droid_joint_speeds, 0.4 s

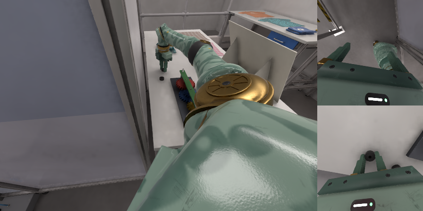R joints 74 71 -55 44 -139 110 -128, 441 -701 869, -2 -1 -100, -89 46 1, 28. L joints 2 132 0 118 144 -73 44, 410 389 999, 1 0 -100, 0 -100 0, 110. Torso joints 248. Base. Head -62 48. Camera 142 -70 1280, 31 -59 -74, -88 -47 0

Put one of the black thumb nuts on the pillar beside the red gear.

[0.20, 0.21, -0.08, 0.31, -0.11, 0.31, -0.13, 0.87, 0.00, 0.00, 0.00, 0.00, 0.00, 0.00, 0.00, 0.00, 0.000, 0.000, 0.000, 0.000, 0.00, 0.00]
